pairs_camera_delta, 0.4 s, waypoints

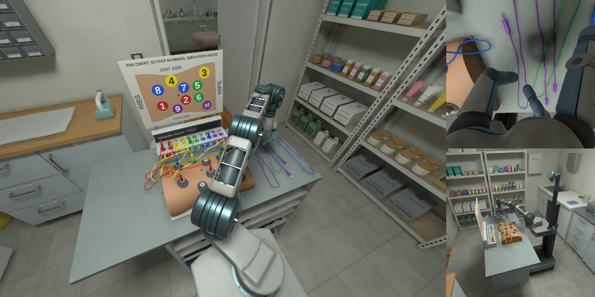R 202 -35 858, -6 77 64, 85 37 -37, 20, tips 0 -19 157, 124 0 138, 0 19 157, -124 0 138. Base. Camera 1568, 0 -70 -71

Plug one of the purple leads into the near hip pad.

position x=-29 y=-23 z=+32 rotation rx=+3.7 ry=-24.1 rz=-25.4 grip=-1 thumb thumb_x=+0 thumb_y=+0 thumb_z=+0 index index_x=+1 index_y=+0 index_z=+0 middle middle_x=+0 middle_y=+0 middle_z=+1 ring ring_x=+0 ring_y=+0 ring_z=+0 | base forward=+0 left=+0 turn_left=+0.0
